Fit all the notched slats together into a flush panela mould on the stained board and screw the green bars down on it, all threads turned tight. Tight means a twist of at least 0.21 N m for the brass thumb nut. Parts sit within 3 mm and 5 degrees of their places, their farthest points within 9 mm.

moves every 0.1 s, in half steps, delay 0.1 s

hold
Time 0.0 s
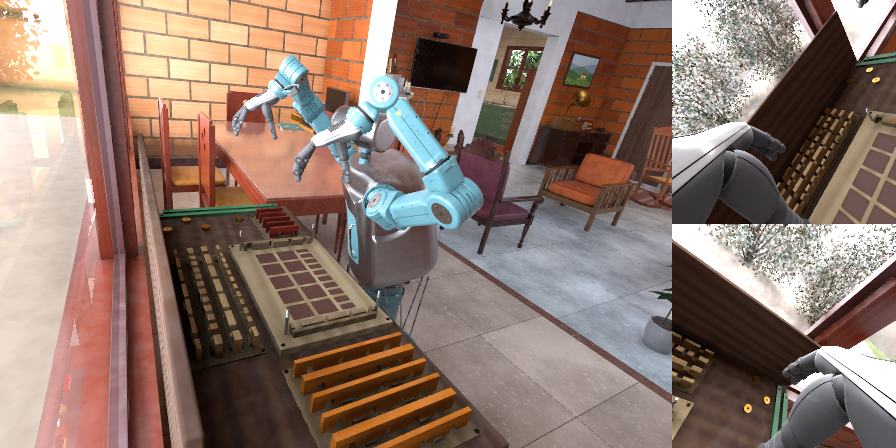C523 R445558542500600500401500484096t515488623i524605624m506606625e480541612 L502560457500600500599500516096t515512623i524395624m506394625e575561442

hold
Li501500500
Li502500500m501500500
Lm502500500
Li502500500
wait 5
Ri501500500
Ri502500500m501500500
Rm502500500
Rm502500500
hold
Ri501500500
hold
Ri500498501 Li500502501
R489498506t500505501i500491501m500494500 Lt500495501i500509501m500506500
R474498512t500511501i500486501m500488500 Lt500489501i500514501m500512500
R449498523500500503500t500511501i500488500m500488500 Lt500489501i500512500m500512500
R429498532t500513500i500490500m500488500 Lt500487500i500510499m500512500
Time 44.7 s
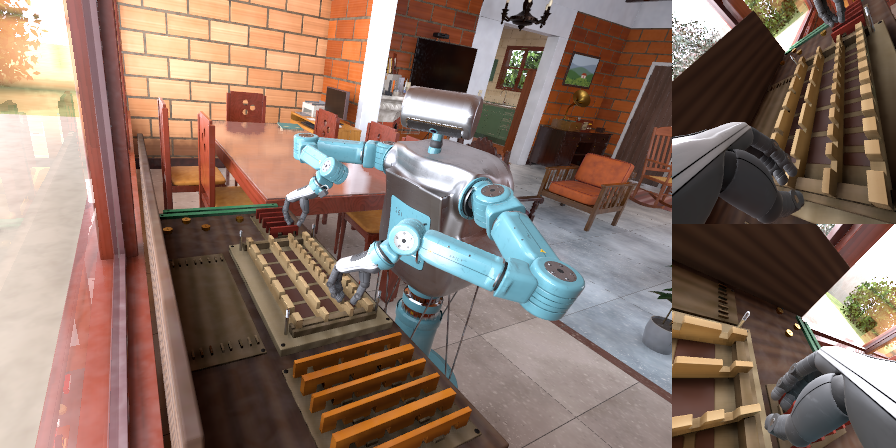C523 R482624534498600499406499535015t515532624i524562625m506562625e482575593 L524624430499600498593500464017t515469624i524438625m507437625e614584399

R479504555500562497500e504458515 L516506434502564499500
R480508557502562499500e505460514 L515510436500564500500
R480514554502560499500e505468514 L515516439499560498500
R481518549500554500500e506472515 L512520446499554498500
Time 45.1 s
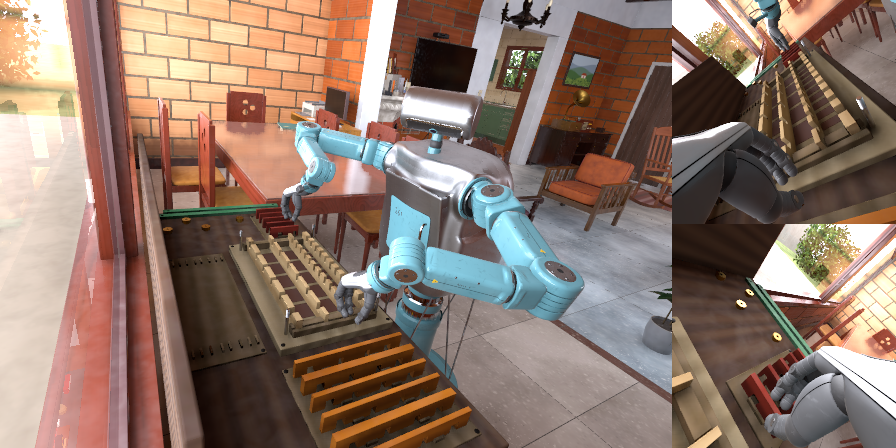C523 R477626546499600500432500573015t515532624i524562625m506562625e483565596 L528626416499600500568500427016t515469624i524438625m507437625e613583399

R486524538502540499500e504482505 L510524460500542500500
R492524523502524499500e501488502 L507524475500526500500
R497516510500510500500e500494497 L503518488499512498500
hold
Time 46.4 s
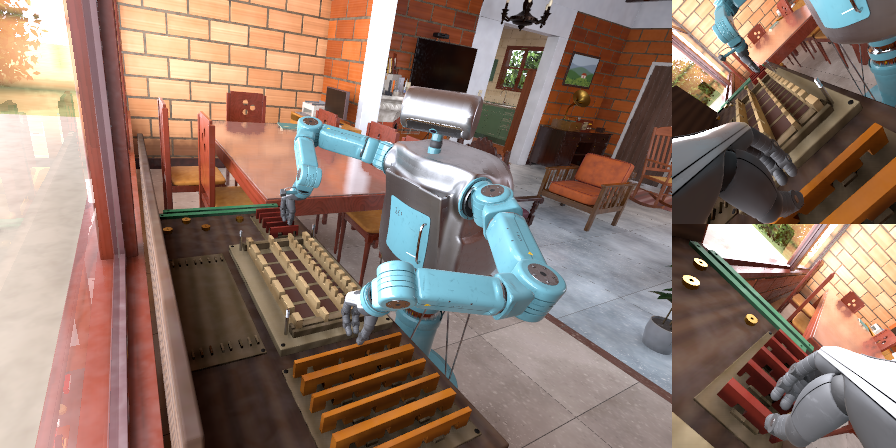C523 R475633553500600500453500588015t515532624i524562625m506562625e483562598 L530631409500600500546500411016t515469624i524438625m507437625e606586399

R500534500t500504500i500496500m500495500
R500526500i500496500
Rt500504500i500495500m500495500
R500504500t500499500i500495500m501500500
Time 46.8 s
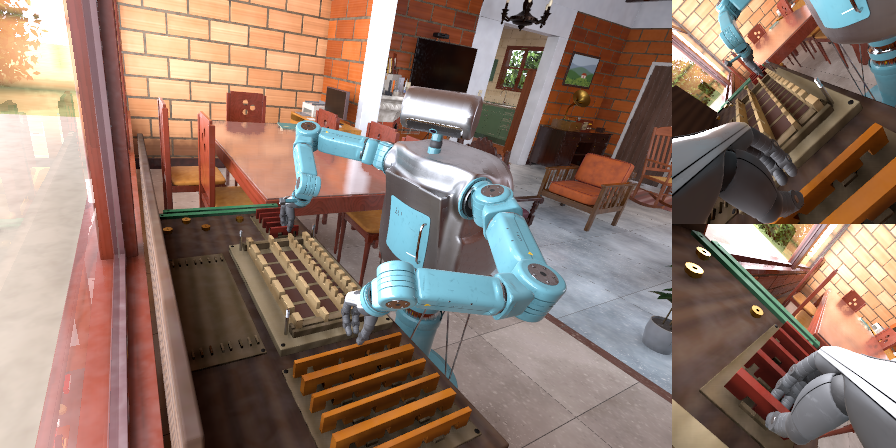C523 R475640553500600500453500588009t515535624i524559625m506558625e483566597 L529631409500600500546500411016t515469624i524438625m507437625e606586399

Ri500497500m500501500
Rt501505499i499499499m500498499
Rt502511497i499498498m499495498
R500498500t502515495i499496498m499493497
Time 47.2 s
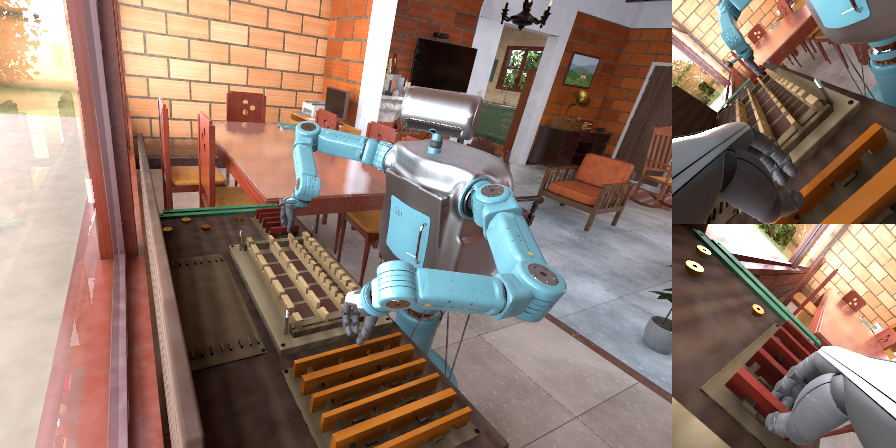C523 R475641553500600500453500588008t515534624i524557626m507558625e483566596 L530631409500600500546500411016t515469624i524438625m507437625e606586399

R500482500t501512496i499495498
R500460500i499494498
R500444493500492500500
R498436484500482500500e506452498
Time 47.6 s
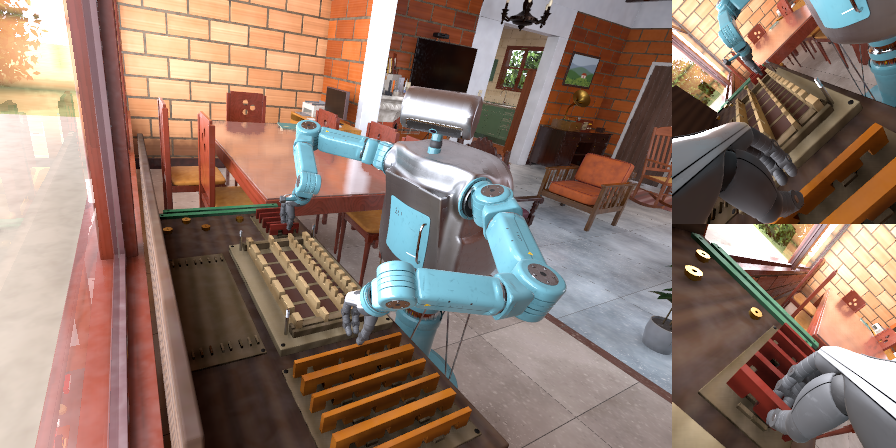C523 R475637553500600500453500588005t515537624i524558625m506557625e483564597 L529631409500600500546500411016t515469624i524438625m507437625e606586399

R496444471500464500500e507442490
R495458456500446500500e506456485
R496472448500438500500e503474488
R498480444500438500500e502482489
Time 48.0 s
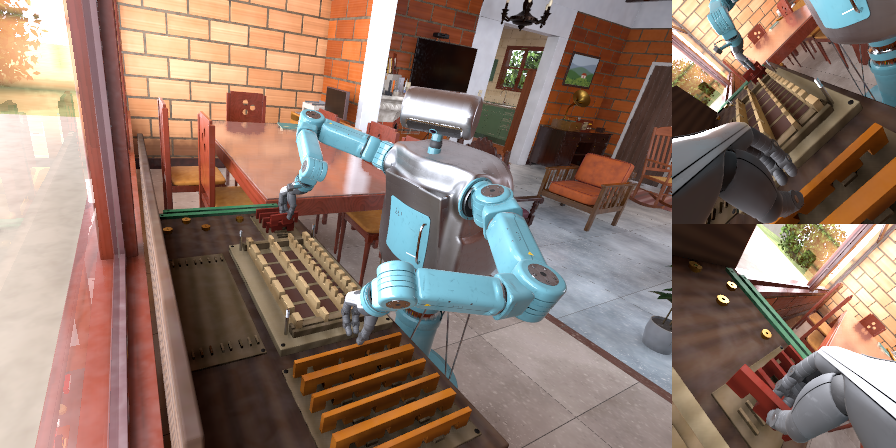C523 R474625547500600500433500574005t515537624i524558625m506557625e484554596 L530631408500600500546500411016t515469624i524438625m507437625e606586399

R500484443500438500500e503482490
R504486442500438500500
R509490441500436500500
R510492440500436500500 L500502500
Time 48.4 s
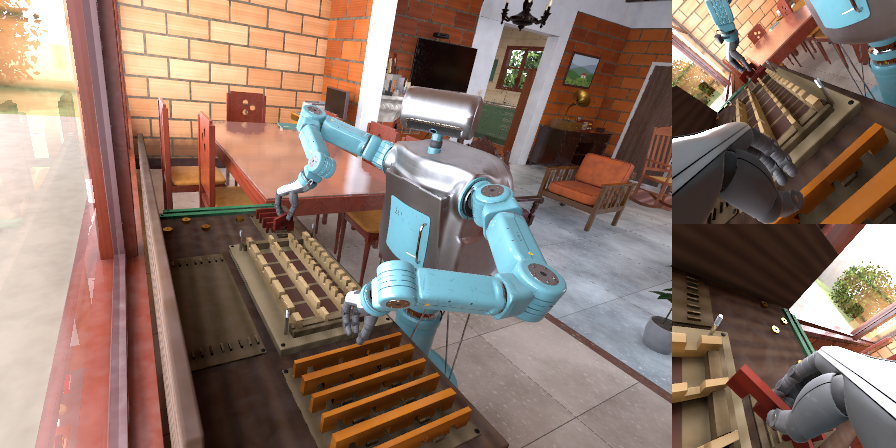C523 R474622537500600500409500541005t515537624i524558625m506557625e485551594 L529631409500600500546500411016t515469624i524438625m507437625e606586399

R513492440500438500500
R517492442499438498500
R520494443499438498500
R523496443498438501500
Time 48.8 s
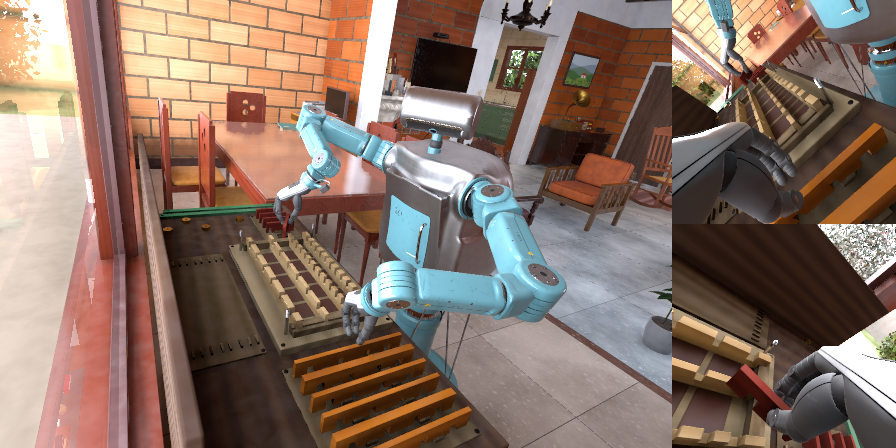C523 R477620522500600501400500490005t515537624i524558625m506557625e484550593 L530631409500600500546500411016t515469624i524438625m507437625e606586399

R528496444498438501500
R531498447499438498500
R532498449499438498500e501496494
R533498451499438498500e500498493
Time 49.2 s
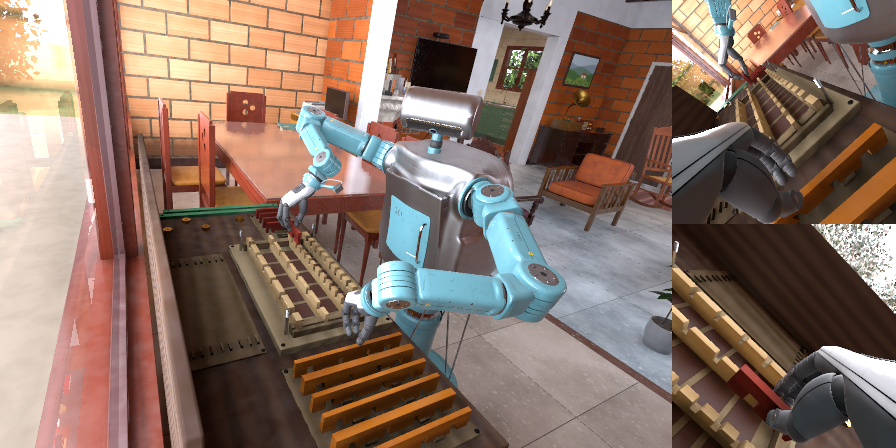C523 R483619511500600501415500447005t515537624i524558625m506557625e484552592 L530631409500600500546500411016t515469624i524438625m507437625e606586399

R537498453500436500500e498498491
R537502455500436500500
R538500457500438500500t500510497
R541502462499438498500
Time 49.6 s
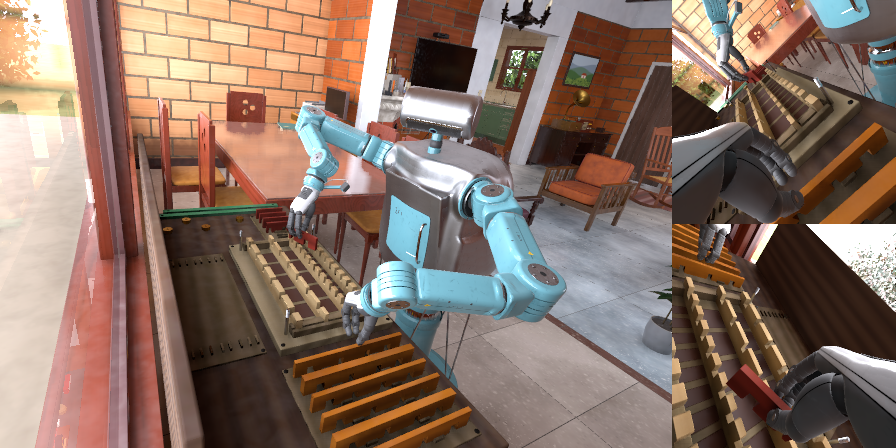C523 R490619500499600501449500414005t515537624i524558625m506557625e484551589 L530631409500600500546500411016t515469624i524438625m507437625e606586399

R541504467499438498500
R540506470500438500500
R541508472500438500500e497502470
R541508475500436500500
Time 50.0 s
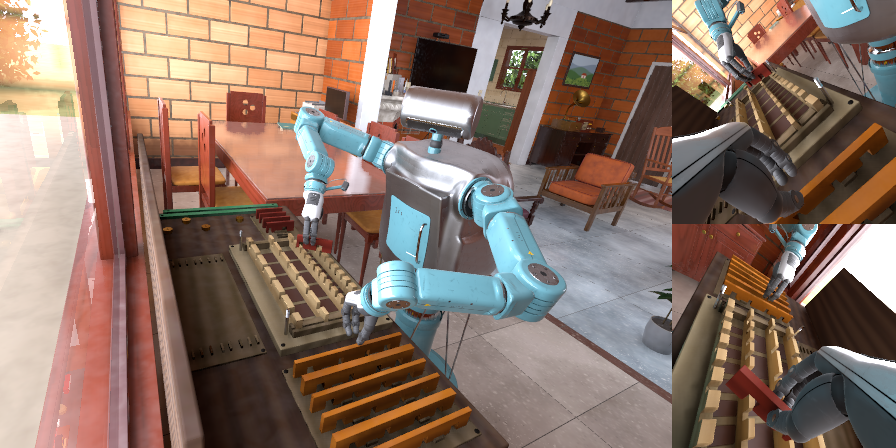C523 R499620493500600501492501400006t515536624i524557625m506557625e483552584 L530631409500600500546500411016t515469624i524438625m507437625e606586399

R536512478500440500500
R532516483500444500500
R526518488500458500500
R517518492500472500500
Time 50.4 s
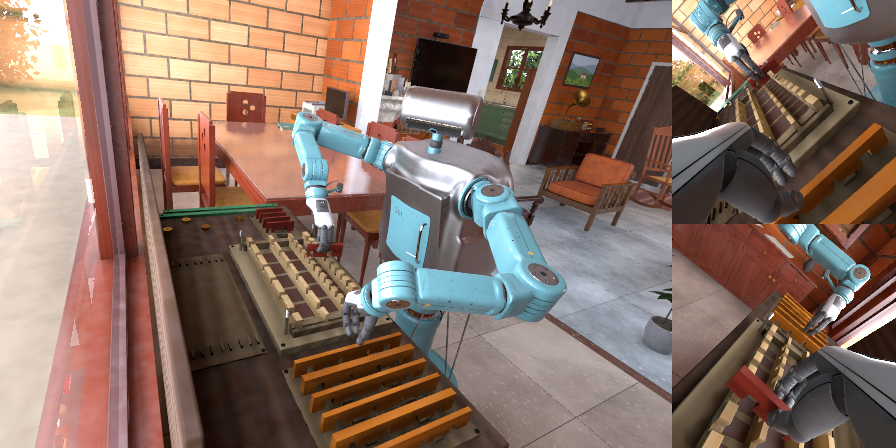C523 R507622488500600501535501406006t515536624i524557625m506557625e482556577 L530631409500600500546500411016t515469624i524438625m507437625e606586399

R509512498500486500500
hold
R500500500
hold
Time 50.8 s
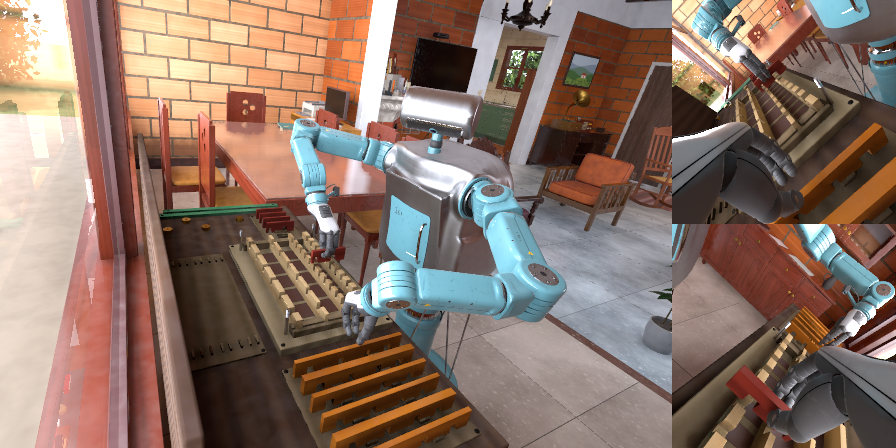C523 R509625487500600501547501412006t515536624i524557625m506557625e481560575 L530631409500600500546500411016t515469624i524438625m507437625e606586399

R500502500
R501510502499498498500
R503520500
R502526499497498500500
R500530500e499510496
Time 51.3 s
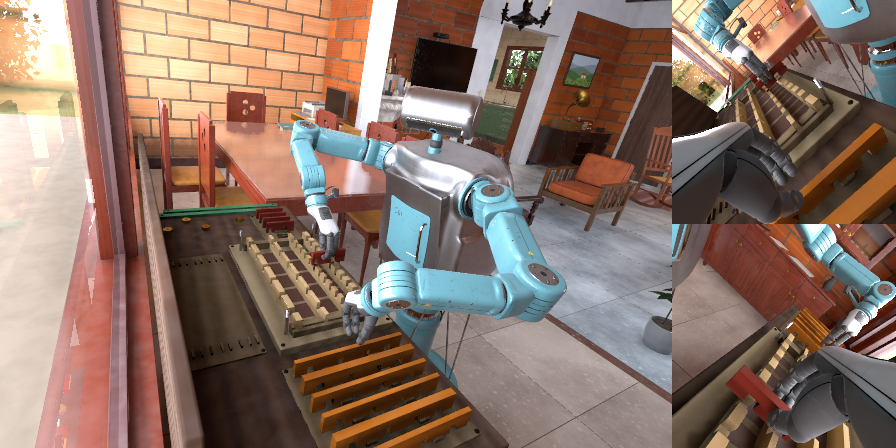C523 R509626487500600500547500412006t515536624i524557625m506557625e481562575 L530631409500600500546500411016t515469624i524438625m507437625e606586399

R500528500
R500522500
R500520500
R500522500
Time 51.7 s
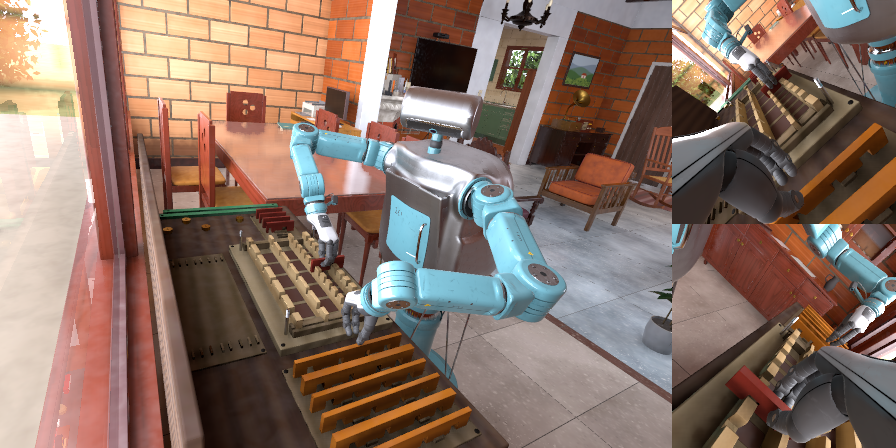C523 R510632487500600499548499412006t515536624i524557625m506557625e481564574 L530631409500600500546500411016t515469624i524438625m507437625e606586399

R500522500
R500518500
R500510500
hold
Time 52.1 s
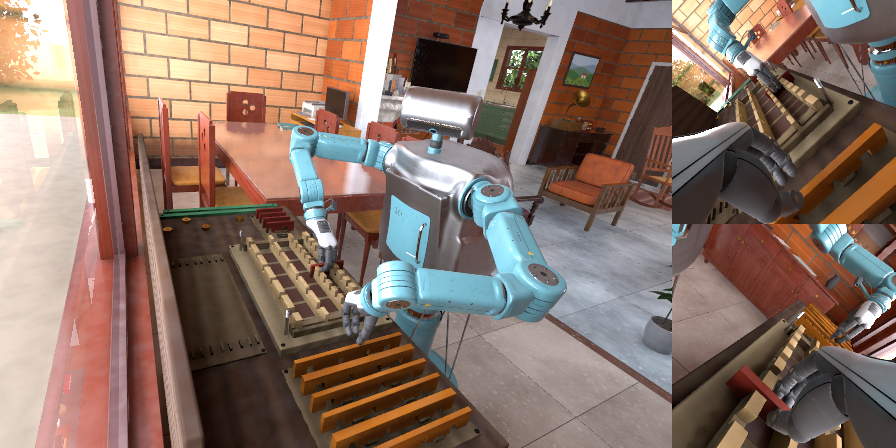C523 R510637487500600499548499412006t515536624i524557625m506557625e481567574 L530631409500600500546500411016t515469624i524438625m507437625e606586399

hold
Rt500506498i499497499m500497499
R500500500t499500500i500500501m500499500
Rt500499500i500501500m500501500
R500496500t500498500i500502500m500502500
R498482501t500498500i500503500m500503500
R498464504t500498500i500503500
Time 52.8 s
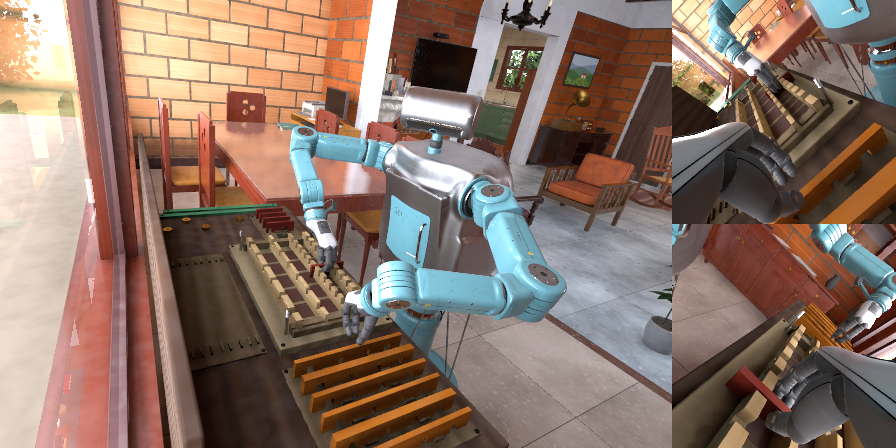C523 R510637487500600499548499412009t514534624i524558625m506558625e481567574 L530631409500600500546500411016t515469624i524438625m507437625e606586399

R487454522m500503500
R472456543e501478552
R459466565t501499500i500501500e503486575
R450478580e508496591
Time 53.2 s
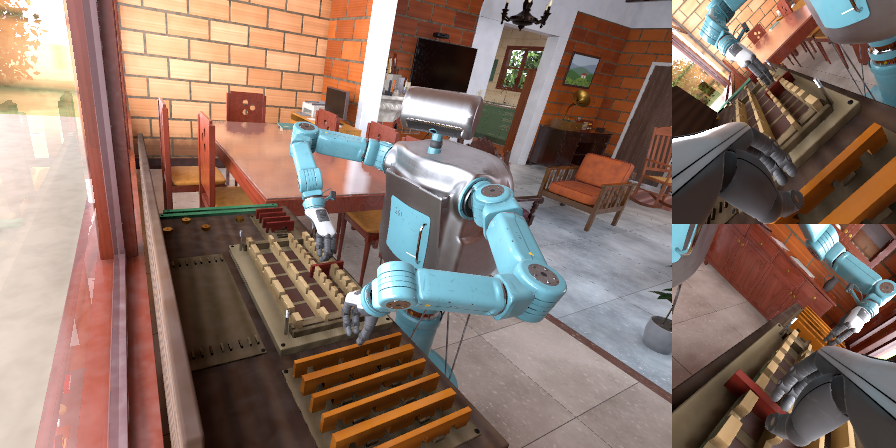C523 R507628492500600499548499412014t514533624i524561625m506561625e481563580 L530631409500600500546500411016t515469624i524438625m507437625e606586399

R446486588i500501500
R444492589
R444496589503502500500
R444496589t500499500
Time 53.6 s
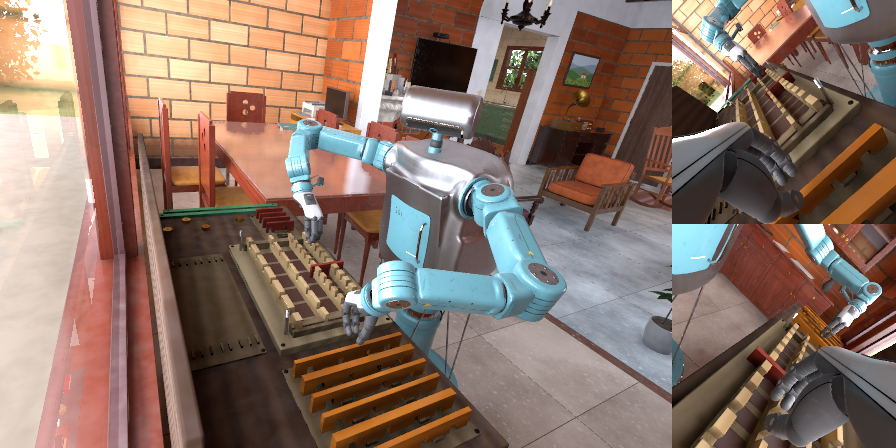C523 R496624509500600499548499412015t515532624i524562625m506562625e484564600 L530631409500600500546500411016t515469624i524438625m507437625e606586399

R444498589e529510573
R444502589e530506565
R444504589e531508559
R444504589e531510552
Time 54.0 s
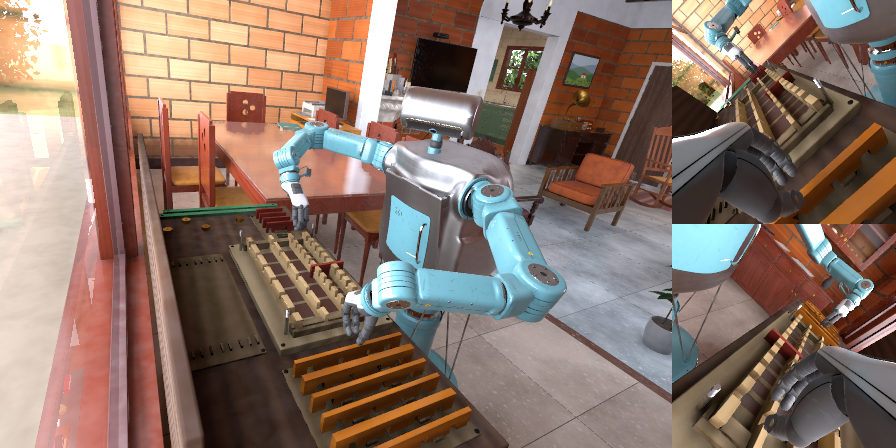C523 R484624529500600499547499412016t515531624i524562625m506562625e490567616 L530631409500600500546500411016t515469624i524438625m507437625e606586399

R444506589e527508540
R444510586
R448516581
R454520572
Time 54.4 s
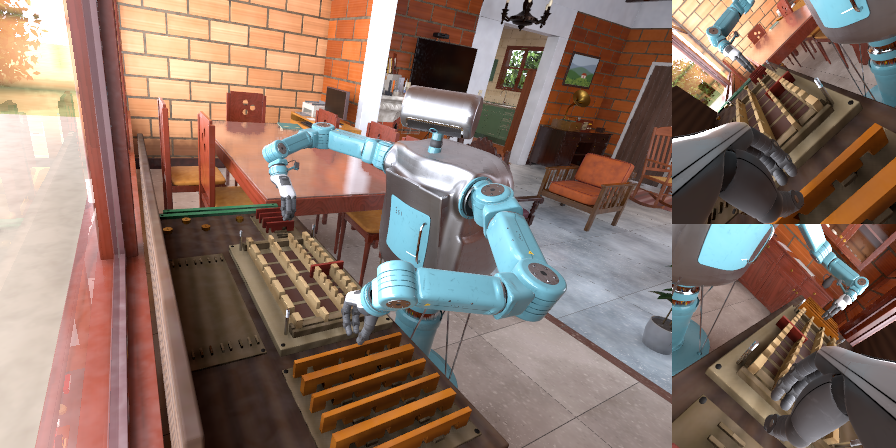C523 R473625545500600499547499412016t515531624i524562625m506562625e496569626 L530631409500600500546500411016t515469624i524438625m507437625e606586399

R467522552
R481522531
R491514514
hold
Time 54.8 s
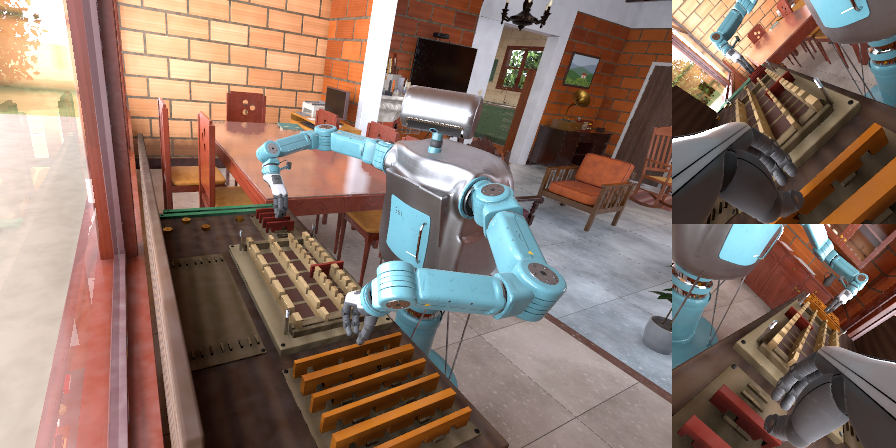C523 R465630559500600499547499412016t515531624i524562625m506562625e499571629 L530631409500600500546500411016t515469624i524438625m507437625e606586399

R500500500
hold
hold
R500502500
R500504500
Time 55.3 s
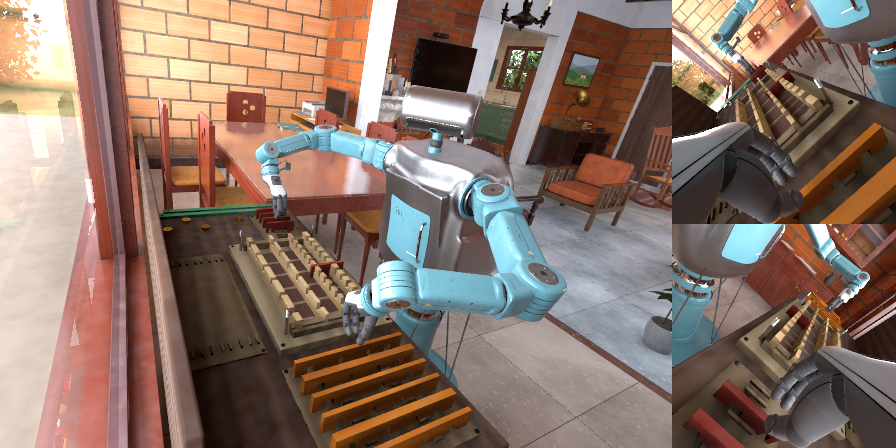C523 R464631560500600500547500412016t515531624i524562625m506562625e499571629 L530631409500600500546500411016t515469624i524438625m507437625e606586399

R500514500
R503524500502502499500
R503532500
R500536500t500502500i500498500m500497500
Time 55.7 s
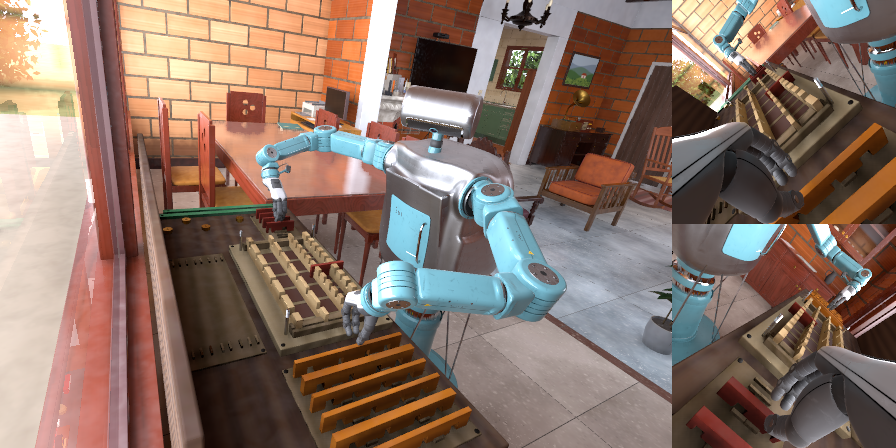C523 R464634560500600500546500411016t515531624i524562625m506562625e499571629 L530631409500600500546500411016t515469624i524438625m507437625e606586399

R500534500t500504500i500495500m500495500
R500524500t500504500
R500512500t500504500i500495500m500495500
R500504500t500504500i500495500m500497500
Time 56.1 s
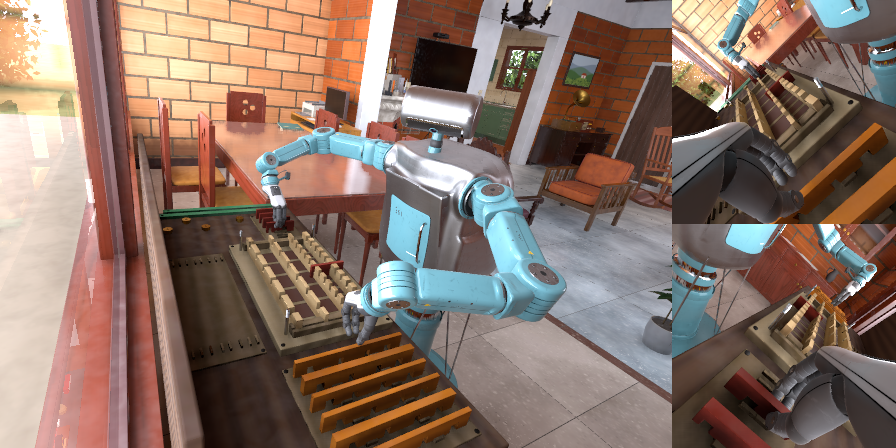C523 R464640560500600501546500411009t515534624i524558625m506558625e498573628 L530631409500600500546500411016t515469624i524438625m507437625e606586399

Rt500499500m501500500
Rt501505499i499498499m500498499
Rt501510497i499497498m500496498
R500498500t501515495i499496498m499494497
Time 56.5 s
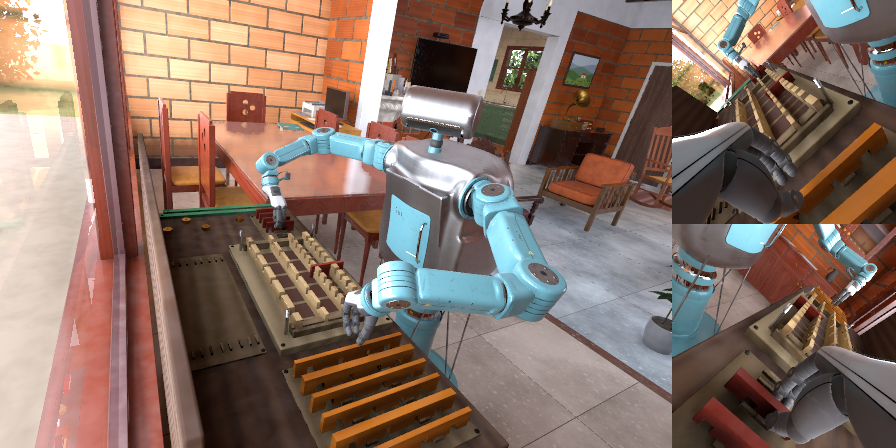C523 R464640560500600500546500411007t515534625i524556626m506557626e498574628 L530631409500600500546500411016t515469624i524438625m507437625e606586399

R500482500t501513496i499495498
R499460498t501513496i499493498m499493497e505482506
R502440496t501512496m500493497
R508428487
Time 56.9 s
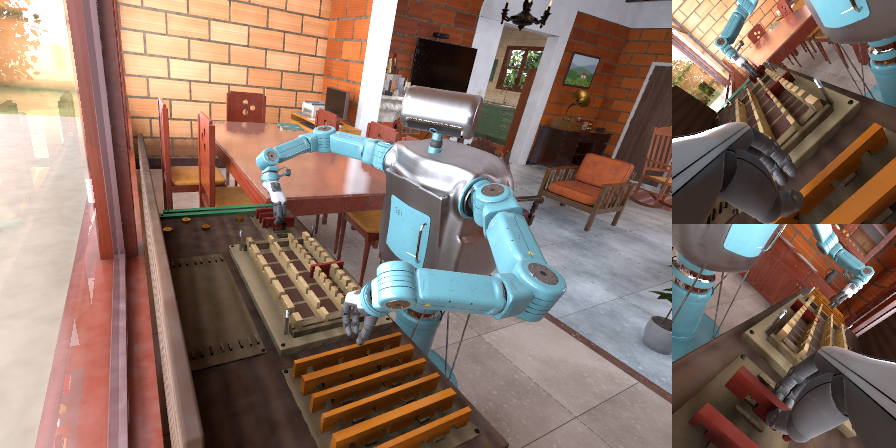C523 R464635560500600500546500411005t515536624i524556626m506556625e498572628 L530631409500600500546500411016t515469624i524438625m507437625e606586399

R524426465
R539432439
R550448420
R556464414e477482469
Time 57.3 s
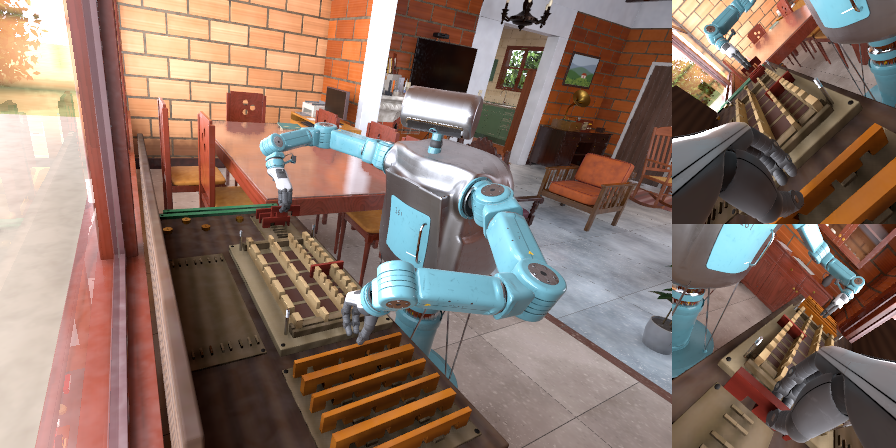C523 R470620551500600501546501411005t515536624i524556626m507556625e498568628 L530631409500600500546500411016t515469624i524438625m507437625e606586399

R559476412500500500500e473478460
R559484409e470482453
R561492408e467486442
R561498408e468484437
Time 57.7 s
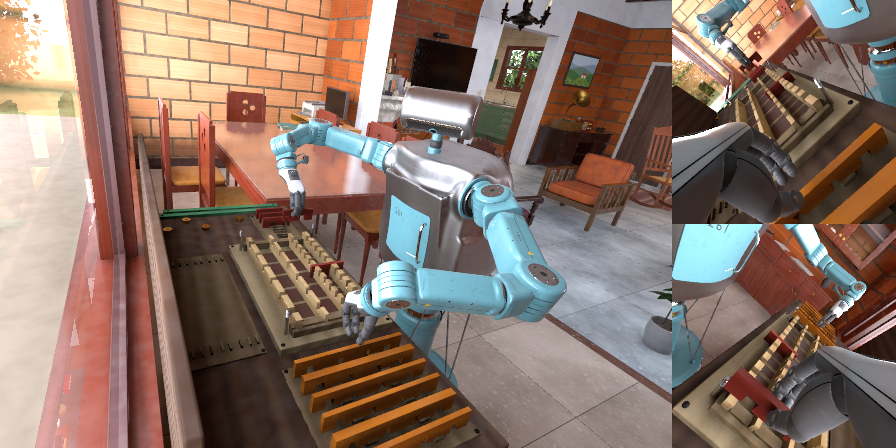C523 R483615531500600501546501411005t515536624i524556626m507556625e492564619 L530631409500600500546500411016t515469624i524438625m507437625e606586399

R559506409500500500500e468484427
R558512410e470486420
R554524415e475492419
R550532426
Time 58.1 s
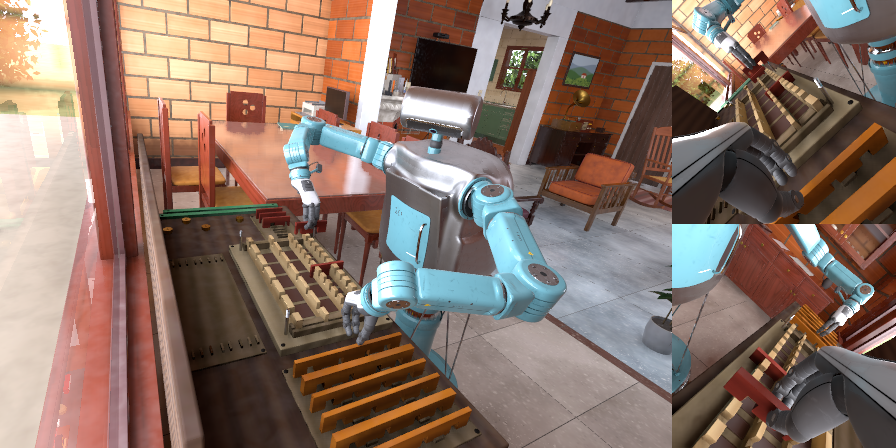C523 R495617512500600502546502411005t515536624i524556626m507556625e485561604 L530631409500600500546500411016t515469624i524438625m507437625e606586399

R535536449
R517534472
R506522491
hold
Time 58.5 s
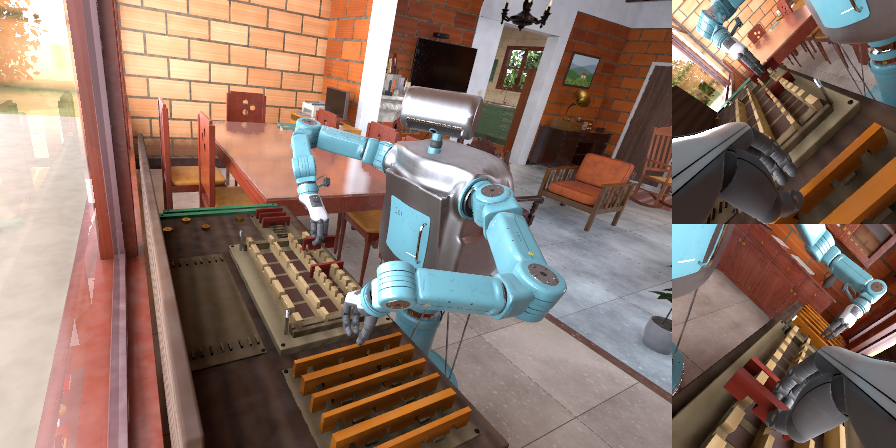C523 R502624502500600502546502411005t515536624i524556626m507556625e482562592 L530631409500600500546500411016t515469624i524438625m507437625e606586399

hold
hold
R497506500499500498500 L500502500
R497514500496502495500 L500504500
R497524500 L500514500
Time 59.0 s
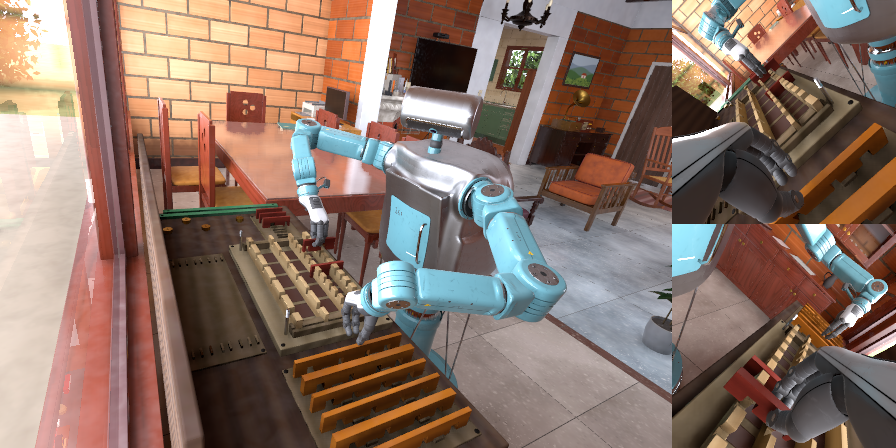C523 R502625502500600501546501411005t515536624i524556626m507556625e482563592 L530631409500600500546500411016t515469624i524438625m507437625e606586399

R498530501 L502524499
R500528500 L502534499
R500526500 L502538499t500498500i500503500m500503500
R500524500 L500534500t500495500i500505500m500505500
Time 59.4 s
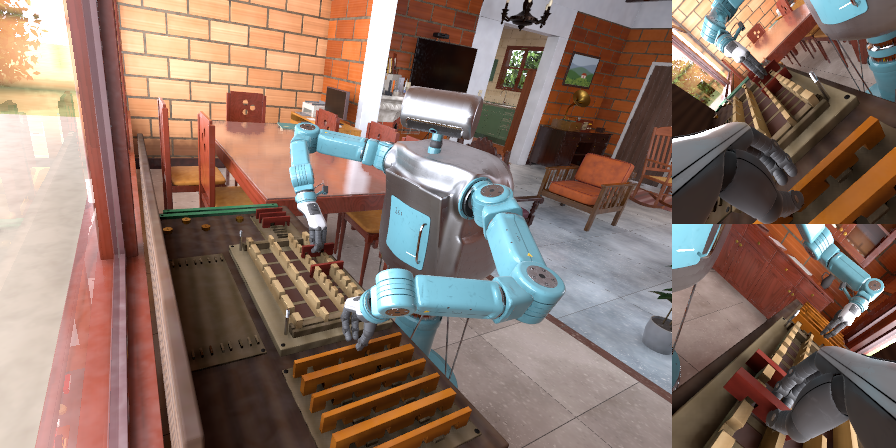C523 R501631502502600500545499411005t515536624i524556626m507556625e482566592 L530636408500600500546500411016t515469624i524438625m507437625e607588400

R500522500e499504496 L500526500m500505500
R500520500 L500514500t500496500i500505500m500505500
R500518500i498493497 Lm500505500
R500514500 Lt500497499i499502499m499501499
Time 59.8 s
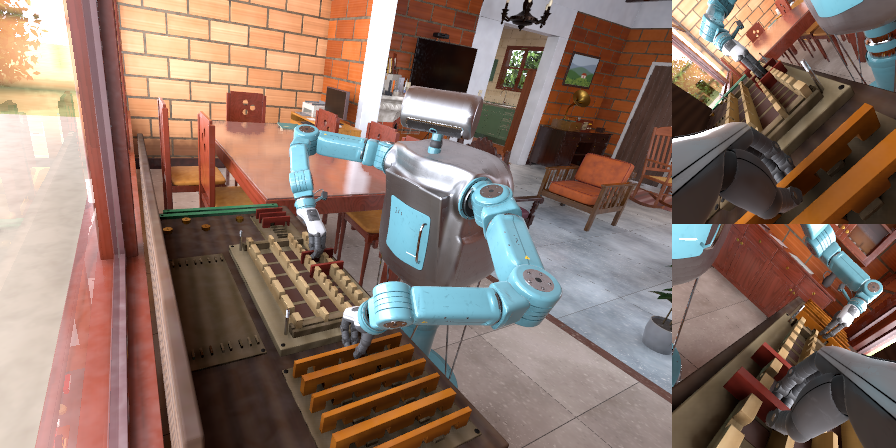C523 R501635502502600500545499411005t515536624i524556626m507556625e481568591 L530641408500600500546500411008t515465624i524442626m507442626e606590400

Lt501492497i499503498m499502498
Lt502487495i498505498m499504497
L500498500m500505497
L500488500i499506498m500506498
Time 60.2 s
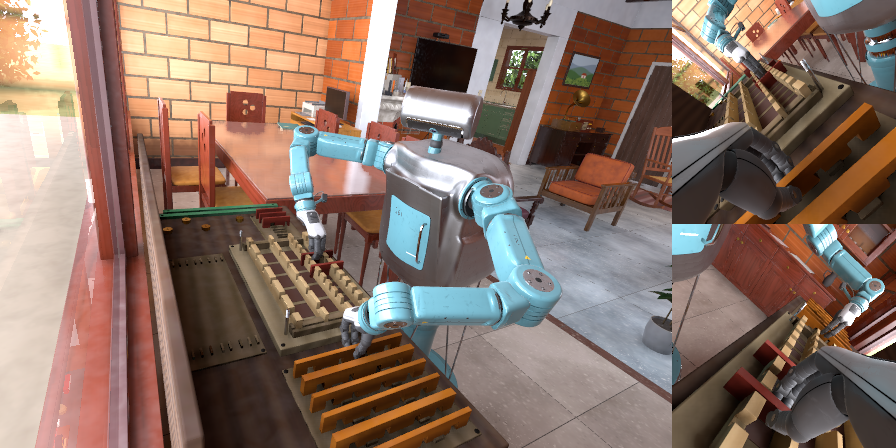C523 R501637502502600500545499411005t515536624i524555625m507556625e481569591 L530641408500600500546500411006t515464624i524443625m506443625e606590400

L500474500t501489497
L499462498
L499454498m499506497
L500460500
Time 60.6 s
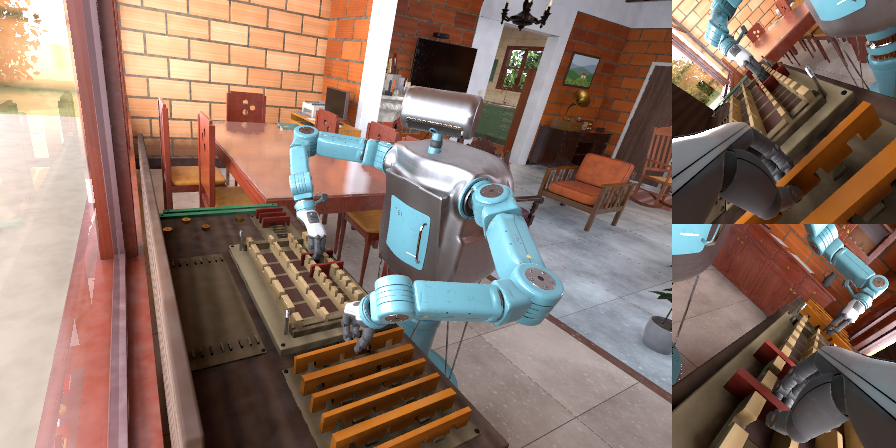C523 R501637502502600500545499411005t515536624i524556625m507556625e481569591 L530637408500600500546500411005t515464624i524443625m507443625e607588400

L500470500
L500484500
hold
hold
